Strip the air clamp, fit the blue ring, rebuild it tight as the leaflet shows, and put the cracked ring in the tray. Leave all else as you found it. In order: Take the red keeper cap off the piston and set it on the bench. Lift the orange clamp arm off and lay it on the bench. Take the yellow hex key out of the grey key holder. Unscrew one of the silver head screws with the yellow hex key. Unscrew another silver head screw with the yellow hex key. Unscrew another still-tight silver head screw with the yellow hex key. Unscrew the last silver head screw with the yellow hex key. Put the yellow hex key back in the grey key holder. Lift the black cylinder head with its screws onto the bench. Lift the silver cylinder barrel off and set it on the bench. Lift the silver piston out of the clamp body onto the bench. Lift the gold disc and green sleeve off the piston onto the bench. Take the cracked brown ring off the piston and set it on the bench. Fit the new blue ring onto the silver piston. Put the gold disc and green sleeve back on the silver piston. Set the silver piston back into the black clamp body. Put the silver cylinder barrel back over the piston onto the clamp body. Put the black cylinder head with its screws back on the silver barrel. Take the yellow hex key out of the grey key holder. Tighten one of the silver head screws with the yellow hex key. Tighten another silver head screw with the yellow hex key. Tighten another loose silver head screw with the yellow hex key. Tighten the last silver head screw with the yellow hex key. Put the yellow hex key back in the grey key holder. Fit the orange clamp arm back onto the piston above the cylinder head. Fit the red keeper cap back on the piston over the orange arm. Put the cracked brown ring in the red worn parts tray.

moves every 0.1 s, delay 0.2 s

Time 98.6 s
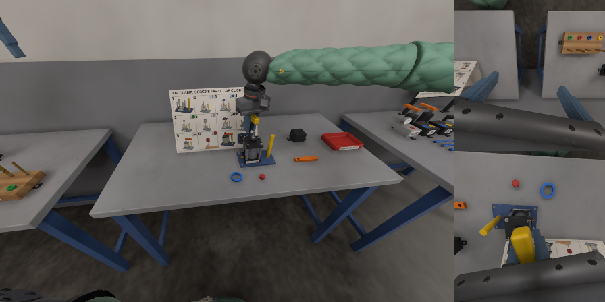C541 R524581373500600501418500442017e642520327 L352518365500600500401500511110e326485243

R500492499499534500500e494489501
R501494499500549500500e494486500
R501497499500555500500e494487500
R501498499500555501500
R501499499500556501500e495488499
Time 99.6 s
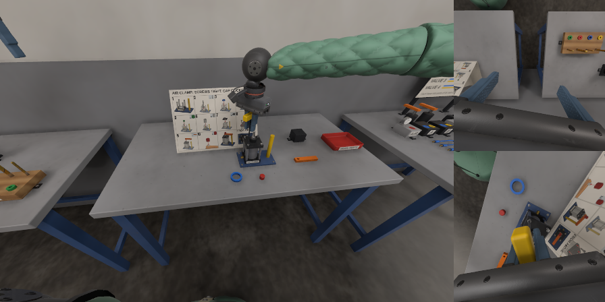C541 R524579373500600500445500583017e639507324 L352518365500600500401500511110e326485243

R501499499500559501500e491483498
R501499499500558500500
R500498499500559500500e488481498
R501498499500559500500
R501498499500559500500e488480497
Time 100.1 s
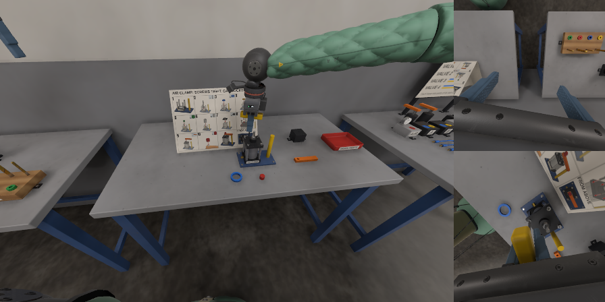C541 R524579374500600500546500589017e636497321 L352518365500600500401500511110e326485243

R502498498500558500500
R501498498501558500500e485478496
R501498499501559500500
R501498499500558500500e482478496
R501498499500560500500
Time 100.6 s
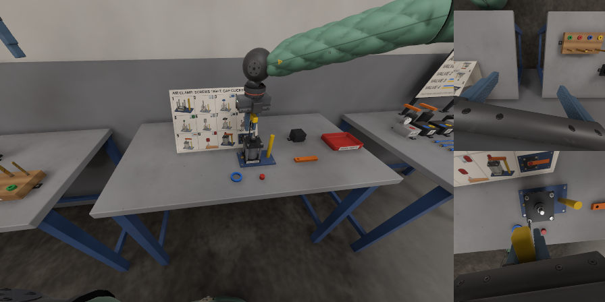C541 R524579374500600500600500492017e631485317 L352518366500600500401500511110e326484243

R501498499500561500500e478474495
R501498498500561500500
R501498498500560500500
R501499499500553500500e475477494
R501499499500538500500
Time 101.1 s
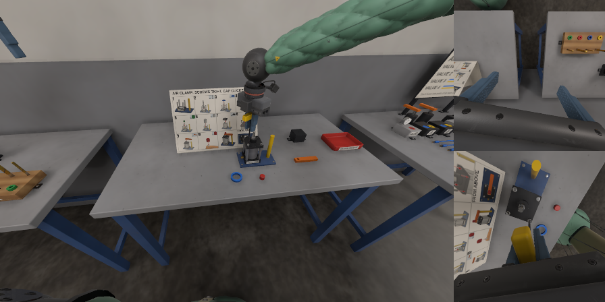C541 R524579373500600500547500412017e621471312 L352518366500600500401500511110e326485243

R501501499500523500500
R501504499
R502505499
hold
R501500498500500501500
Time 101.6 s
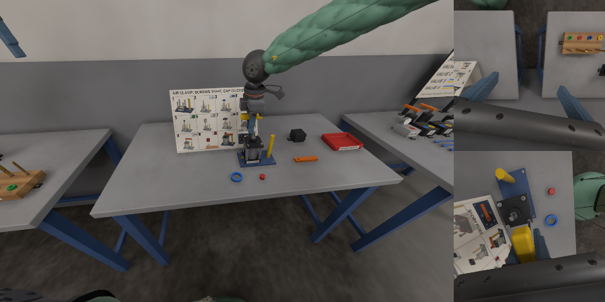C541 R524581374500600500510500401017e616465310 L352518366500600500401500511110e326484243

hold
hold
R500500499500475500500
R500500499500450500500
R501500499499439501500e522535518
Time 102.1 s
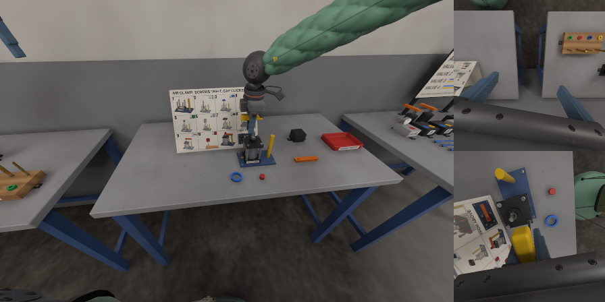C541 R524581374501600501533500405017e618467311 L352518366500600500401500511110e326484243

R501500499499438501500
R501500499500440501500
R500500499500440501500e515531515
R500500499500440501500
R500499499500441501500
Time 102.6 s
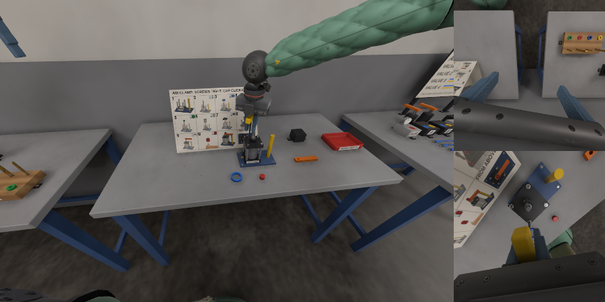C541 R524581374501600500597499476017e628482316 L352518366500600500401500511110e326484243

R500499499500441501500e510528512
R500500499500441501500
R500500499500442501500e507526511
R501499499500442501500
R501499499500440501500e506525510
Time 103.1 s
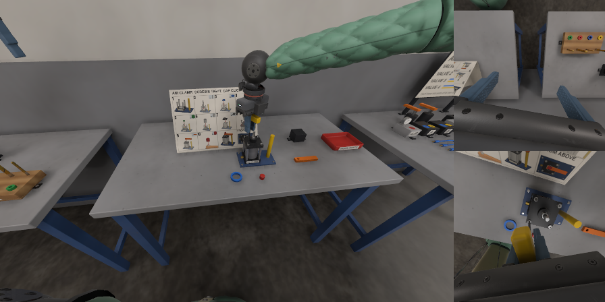C541 R524581374501600500568499573017e634494321 L352518366500600500401500511110e326484243

R501500499500441501500
R500499499500442501500e503522510
R500499499500442501500
R500499499500441500500e502521509
R500499499500442501500
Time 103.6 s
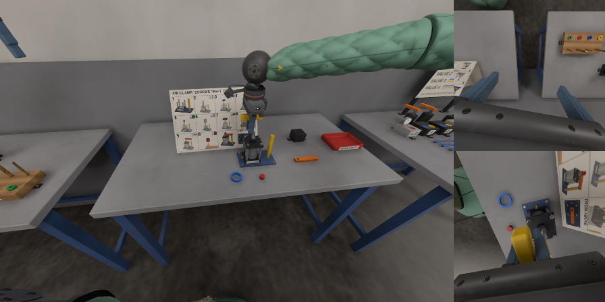C541 R524581374501600500467500594017e638506324 L352518366500600500401500511110e326485243

R500499498500441501500e501519507
R501499498500443501500
R501499498500444501500e500518507
R501499499499443500500
R500499499499445500500e499516507
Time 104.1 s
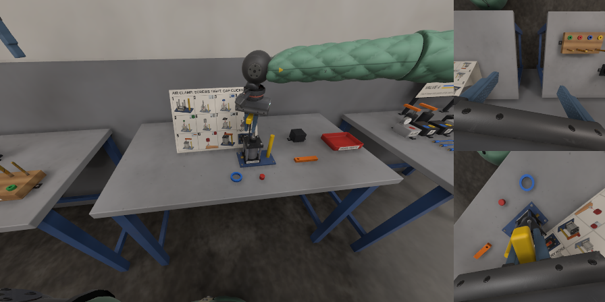C541 R524581373500600501400500508017e641514326 L352518365500600500401500511110e326485243

R501500499500445500500
R501499498500446501500e500515505
R501497499500471501500
R500493499500508500500
R500492498500537500500
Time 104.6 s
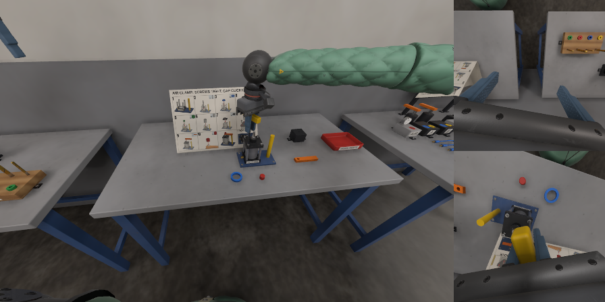C541 R524581373500600500421500438017e642520327 L352518365500600500401500511110e326485243

R500494498500550500500e496487499
R501498499500555500500e495486499
R501498499500556500500
R501499499500556501500e494488499
R501498499500558501500
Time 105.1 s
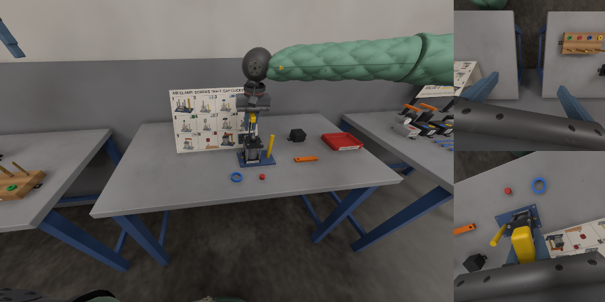C541 R524579373500600500401500515017e640513326 L352518365500600500401500511110e326485243

R501498499500558500500e493485499
R501498499500558500500
R501498499501558500500e491484499
R501498499501558500500
R501498499500557500500e490483498
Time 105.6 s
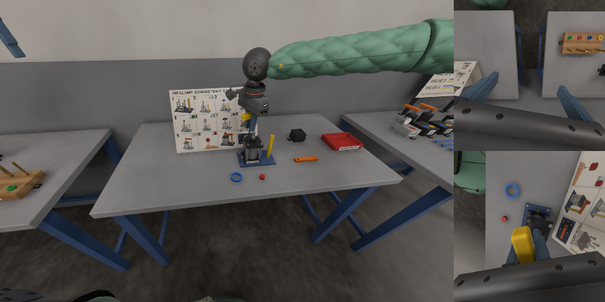C541 R524579373500600500466500594017e638504323 L352518365500600500401500511110e326485243

R501499499500558500500
R501498499500558500500e489481498
R501498499500559500500
R501498499501558500500e488480497
R501499499501558500500e486479496
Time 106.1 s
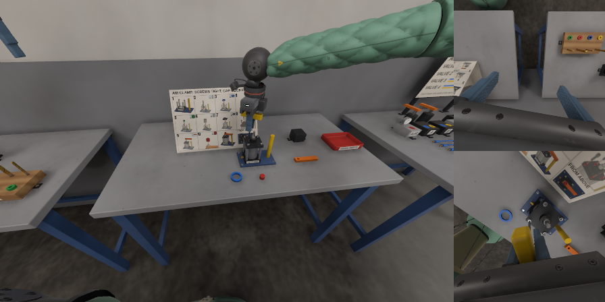C541 R524579374500600500566500575017e635494320 L352518365500600500401500511110e326485243

R501498499500558500500
R501498499500559501500e484478496
R501498499500559500500
R501498498500558500500
R502499498500559500500e478476494
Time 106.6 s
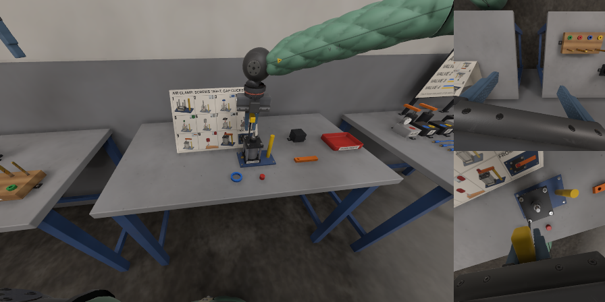C541 R524579374500600500597500478017e628481316 L352518366500600500401500511110e326485243

R501498498500560500500
R501498499500562500500
R501498499501552500500
R501498499501536500500
R501501499500520500500e484492501
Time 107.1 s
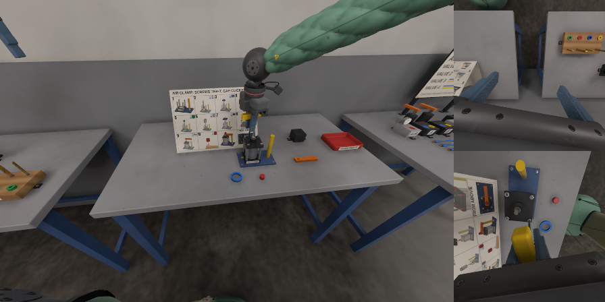C541 R524579374500600500528500404017e618467310 L352518366500600500401500511110e326484243

R501505499500508500500
R502505499500502500500
hold
hold
R500500498500496500500
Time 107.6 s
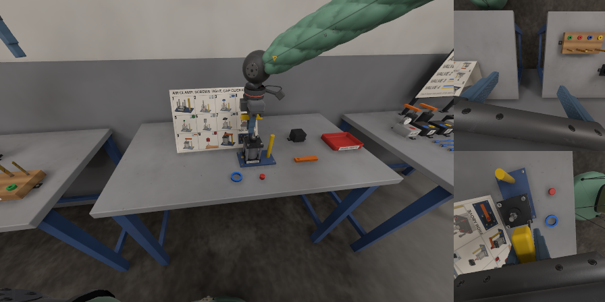C541 R524581374500600500510500400017e615464309 L352518366500600500401500511110e326484243

R500500499500475500500
R501499499500452500500
R501500499499440501500
R501500499499439501500e521534518
R501500499500440501500
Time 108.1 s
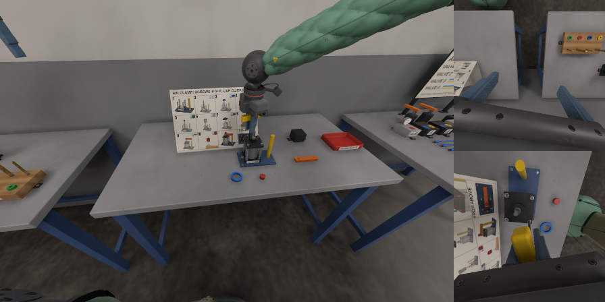C541 R524581374501600500563499422017e623473313 L352518366500600500401500511110e326484243

R500499499500440501500
R500499499500442501500e512530514
R500499499500442501500
R500499499500442501500e509527512
R501500499500441501500
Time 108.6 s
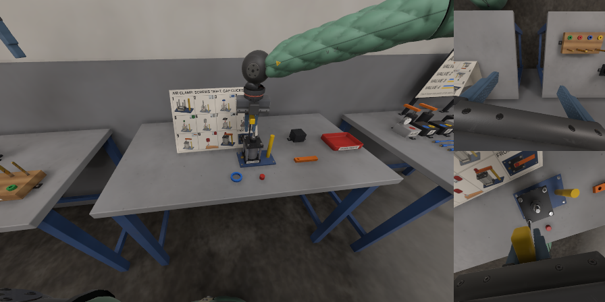C541 R524581374501600500596499528017e631487318 L352518366500600500401500511110e326485243

R501500499500440501500e508526511
R501499499500442501500
R500499499500442501500e505523510
R500499499500442501500
R500499499500442501500e504523509
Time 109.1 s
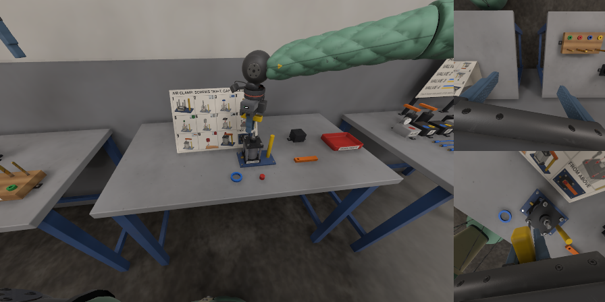C541 R524581374501600500530500595017e636499322 L352518366500600500401500511110e326485243

R501499498500442501500
R500499498500441501500e503521508
R500499499500441501500
R500499499500442500500e501519508
R501499499500444501500
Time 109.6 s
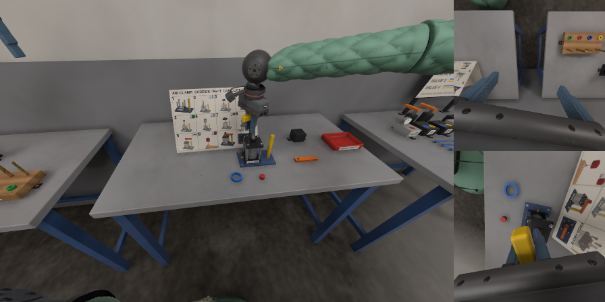C541 R524580374501600500424500565017e639508325 L352518365500600500401500511110e326485243

R501499499500444501500e501518507
R501499499500444501500
R501499498500444500500e499516507
R501499498500445500500
R501499499500445500500e498515506
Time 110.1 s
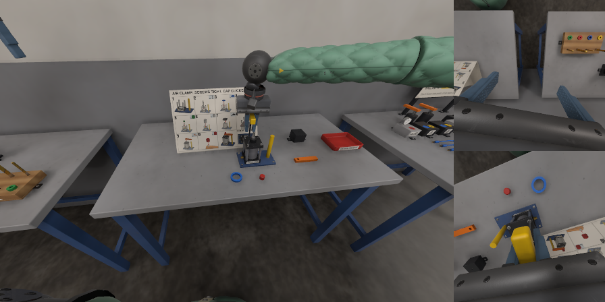C541 R524581373500600500403500478017e641517326 L352518365500600500401500511110e326485243

R501497499500471500500
R501493499500508500500
R500492498500537500500e494489501
R500494498500550500500e494486500
R501498499500555500500e494487500
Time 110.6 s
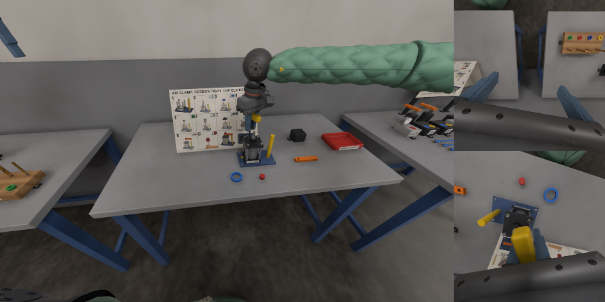C541 R524579373500600500410500457017e641517326 L352518365500600500401500511110e326485243

R501499499500556500500
R501499499500557500500e494487499
R501498499501557501500
R501498499501558501500e493485498
R501498499500557500500
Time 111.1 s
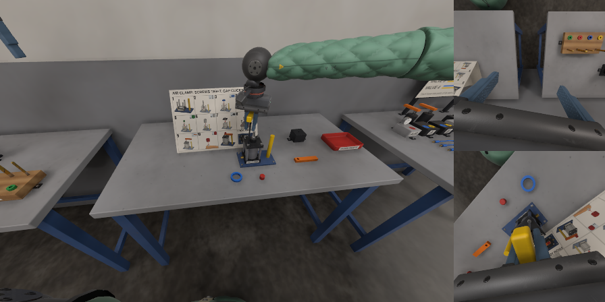C541 R524579373500600500423500563017e640509324 L352518365500600500401500511110e326484243

R501498499500558500500e490485500
R501499499500559500500e490483499
R500498499500558501500
R501498499500559500500e489482498
R501498499500559500500
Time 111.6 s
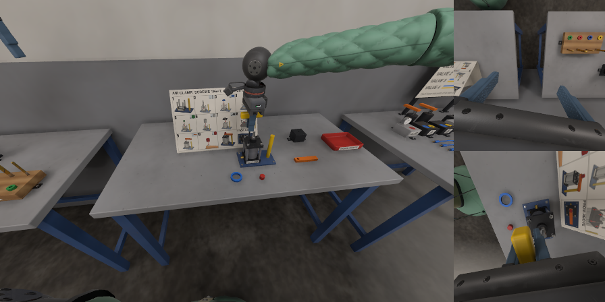C541 R524579373500600500507500600017e637500322 L352518365500600500401500511110e326485243

R501498499501558500500e488480497
R501499499501558500500
R501498499500558500500e486479497
R501498498500558500500
R501498499500558500500e483477495
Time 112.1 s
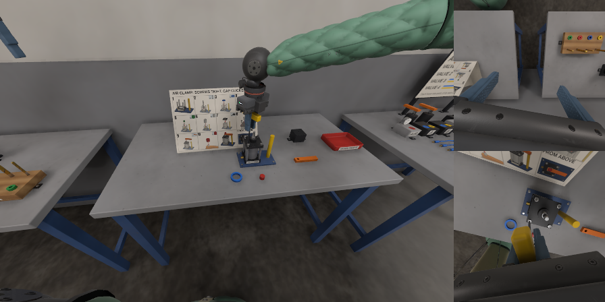C541 R524579374500600500595500531017e632489318 L352518365500600500401500511110e326485243

R501499499500558500500
R501498499500559500500
R502498498500560500500e478474493
R501498498500562500500
R501498499501561500500
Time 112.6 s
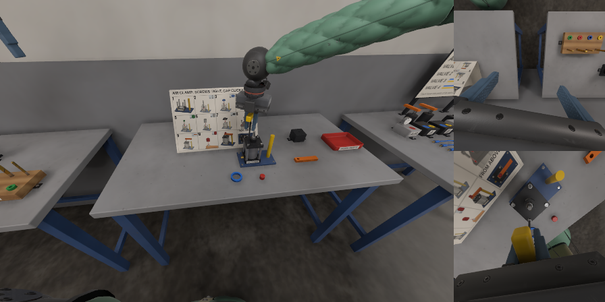C541 R524579373500600500572500430017e624475313 L352518366500600500401500511110e326484243

R501498499501551500500
R501498499500536500500
R501501499500521500500
R502505499500509500500
R502505499e493502507
